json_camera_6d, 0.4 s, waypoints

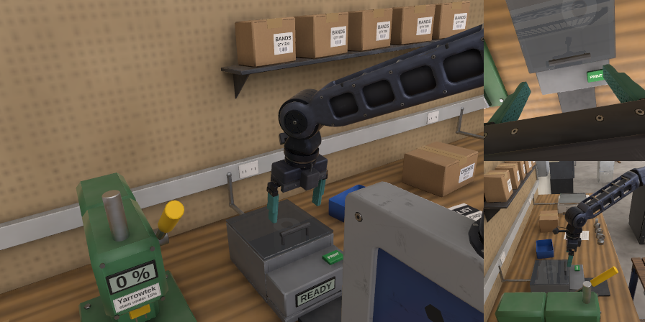R 119 103 787, 0 86 51, 87 -25 43, 110. Camera 1508, -8 -92 -37
{"arm": {"position": [0.119, 0.103, 0.787], "rotation": [-0.497, -0.441, 0.747, 0.868, -0.251, 0.429], "gripper": 0.110}}

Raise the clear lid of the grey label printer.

{"arm": {"position": [0.126, 0.161, 0.837], "rotation": [-0.473, -0.447, 0.760, 0.881, -0.238, 0.408], "gripper": 0.110}}
